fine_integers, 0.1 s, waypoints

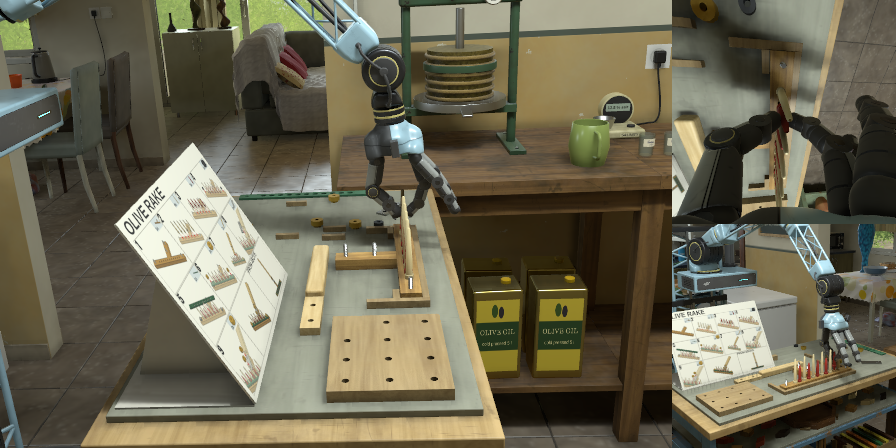R 876 133 99, 12 1 -99, 99 2 12, 4, tips 0 -15 175, 30 99 175, 0 12 177, -30 98 176. Base. Camera 835 -1228 565, -6 94 -34, 100 5 -5
87576,13336,9937,21376,21899,1319,394,0,-1486,17451,3034,9904,17487,0,1238,17727,-3034,9805,17551,0,0,0

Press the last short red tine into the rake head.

87576,13336,7537,21430,21952,1180,0,0,1405,15799,3034,9912,17494,0,-3277,14696,-3034,9891,17497,-47,0,-1
